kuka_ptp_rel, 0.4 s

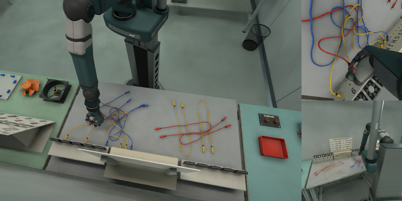R joints -11 64 96 -8 -101, 637 81 76, 58 -48 -65, -1 80 -60, 0, tips 17 34 106, 19 55 108, 7 44 63. Torso joints 867. Base. Camera 710 534 943, -38 -22 -90, -48 88 -1

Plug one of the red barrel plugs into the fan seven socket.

PTP_REL {A1 -4.27, A2 7.66, A3 -18.13, A4 17.43, A5 -11.19}
